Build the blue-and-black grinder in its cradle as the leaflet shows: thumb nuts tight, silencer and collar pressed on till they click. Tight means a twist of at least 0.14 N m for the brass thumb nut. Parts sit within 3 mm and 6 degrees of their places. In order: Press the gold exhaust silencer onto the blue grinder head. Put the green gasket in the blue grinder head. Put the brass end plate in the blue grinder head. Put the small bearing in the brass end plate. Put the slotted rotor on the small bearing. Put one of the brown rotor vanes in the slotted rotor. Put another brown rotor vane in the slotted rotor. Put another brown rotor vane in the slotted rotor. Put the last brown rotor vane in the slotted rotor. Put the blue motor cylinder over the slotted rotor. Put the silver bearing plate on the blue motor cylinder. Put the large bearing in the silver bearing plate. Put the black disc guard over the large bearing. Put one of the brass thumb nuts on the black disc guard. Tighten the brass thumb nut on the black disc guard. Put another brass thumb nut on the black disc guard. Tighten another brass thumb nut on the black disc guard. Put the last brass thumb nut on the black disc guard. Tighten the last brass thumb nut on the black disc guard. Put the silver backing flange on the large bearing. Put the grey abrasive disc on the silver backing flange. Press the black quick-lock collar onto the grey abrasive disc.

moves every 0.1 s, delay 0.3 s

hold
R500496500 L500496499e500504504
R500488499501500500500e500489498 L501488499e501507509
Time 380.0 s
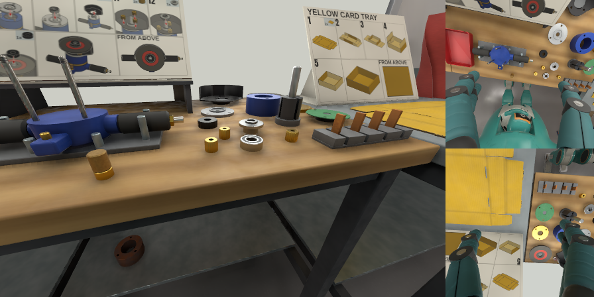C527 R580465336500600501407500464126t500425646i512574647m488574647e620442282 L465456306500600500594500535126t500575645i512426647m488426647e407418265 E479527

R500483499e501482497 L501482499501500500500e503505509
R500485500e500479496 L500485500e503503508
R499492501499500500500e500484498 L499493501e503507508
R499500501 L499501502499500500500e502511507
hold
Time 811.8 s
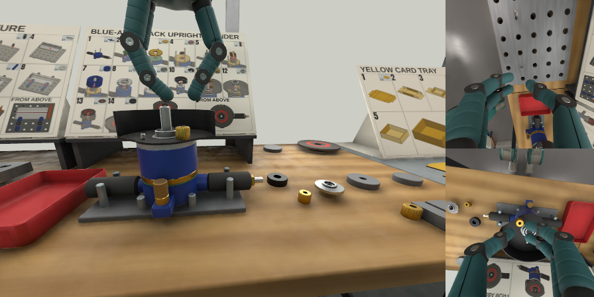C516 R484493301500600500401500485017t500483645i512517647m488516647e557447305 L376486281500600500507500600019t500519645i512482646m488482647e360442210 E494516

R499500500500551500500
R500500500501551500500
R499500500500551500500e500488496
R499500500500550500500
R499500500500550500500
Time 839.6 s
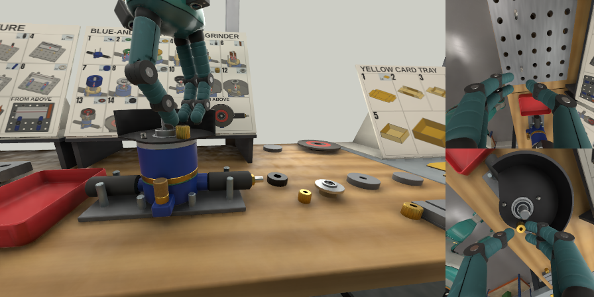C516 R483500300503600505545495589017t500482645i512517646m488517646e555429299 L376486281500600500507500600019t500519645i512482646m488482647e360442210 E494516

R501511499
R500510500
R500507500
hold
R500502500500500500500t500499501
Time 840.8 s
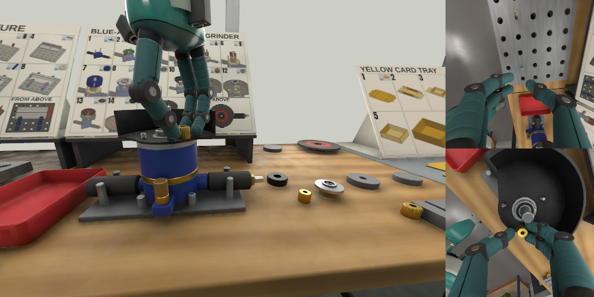C516 R483504300502600505544495590015t500484645i512517647m488515646e555431300 L376486281500600500507500600019t500519645i512482646m488482647e360442210 E494516

Rt500504498i500495498m500496498
Rt500514493i500487495m500488494
Rt500522487i500479492m500480491
Rt500524486i500478491m500480490
Rm500485493
Ri500477491m500494498
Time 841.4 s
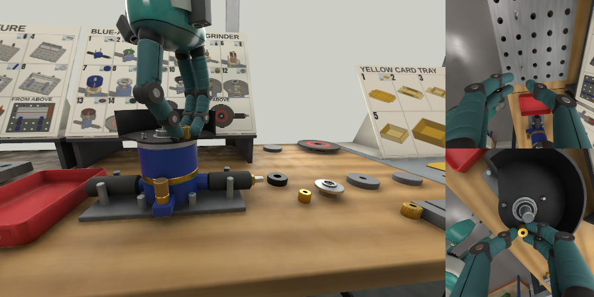C516 R483504300502600504544495590007t500489645i512516646m488511646e555431300 L376486281500600500507500600019t500519645i512482646m488482647e360442210 E494516

Rt500523486i500477490m500501501
hold
hold
R500501502500511500500e498496498
R500501502500522500500
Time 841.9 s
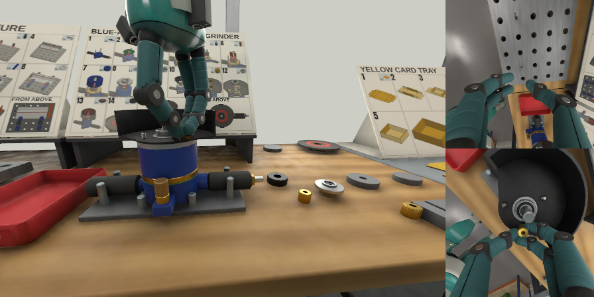C516 R483504300502600505544495590000t500491644i512516646m488498641e555431300 L376486281500600500507500600019t500519645i512482646m488482647e360442210 E494516

R500501503500527500500
R500501503500528499500
R500502502500528499500
R501502502500527500500i500476489m500500501e497494497
R501502502500527500500
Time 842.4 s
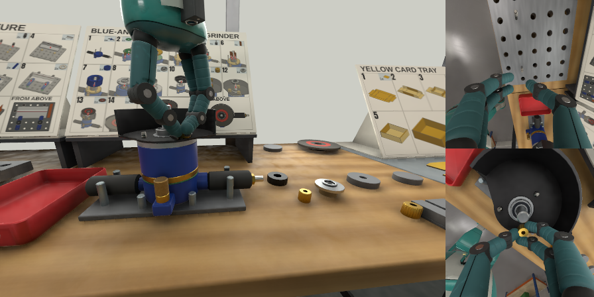C516 R483504300503600504565495575000t500491644i512516646m488500642e554429299 L376486281500600500507500600019t500519645i512482646m488482647e360442210 E494516

R502502502500526499500
R503502501500517499500t500522487i500478490
hold
hold
hold
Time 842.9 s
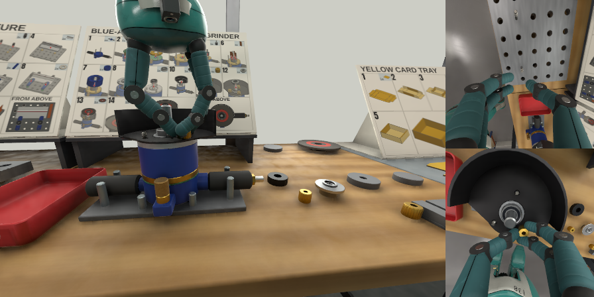C516 R482504300504600502593495536000t500492643i512515646m488502643e551426298 L376486281500600500507500600019t500519645i512482646m488482647e361442210 E494516

Rt500512494i500488496m500499500
Rt500501500i500499500m500499500
Rt500498500i500501500m500502500
Rt500498500i500503500m500503500
Rt500498499i500503499m500505500
hold
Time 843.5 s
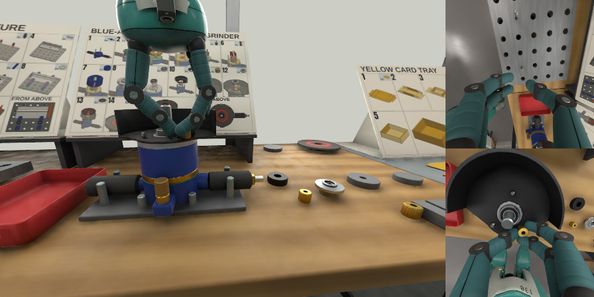C516 R482504300505600502595495531002t500490644i512517647m488501643e551426298 L376486281500600500507500600019t500519645i512482646m488482647e360442210 E494516

hold
Rt500499500i500499500m500504501
Ri500496501m500504502
Rt500499501i500496500
R501498501
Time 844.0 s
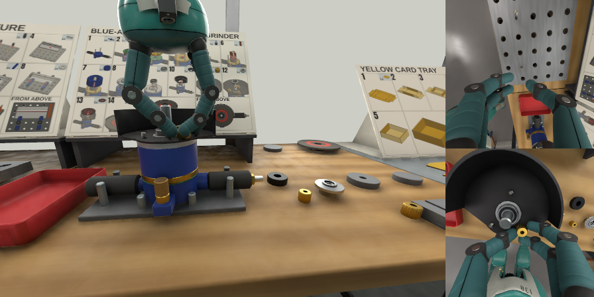C516 R483504300505600502595495531008t500488643i512520646m488505642e551426298 L376486281500600500507500600019t500519645i512482646m488482647e360442210 E494516

R500493501i500497500
R500489501t500501500
R500489501i500499500
R500493500500493500500m500501500
R500497500500478500500t500498501i500501500m500505501
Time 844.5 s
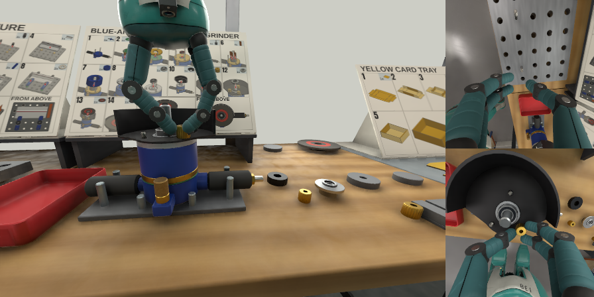C516 R483502300505600502595495531010t500486644i512516646m488508644e552426298 L376486281500600500507500600019t500519645i512482646m488482647e360442210 E494516

R501499500499468500500t500496501m500507502e504505503
R501500500499465500500m500507502
R501500499500465501500t500497501
R501501499500465501500t500498501m500503501
R500500500500473500500
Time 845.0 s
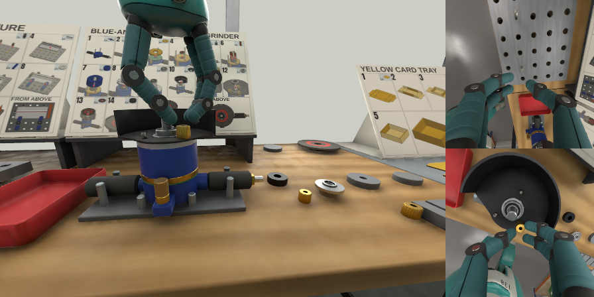C516 R483500300505600503583495556011t500485644i512516646m488512645e553426298 L376486281500600500507500600019t500519645i512482646m488482647e360442210 E494516

R500500500500487500500i500501500e501500500
hold
R500500500
hold
hold
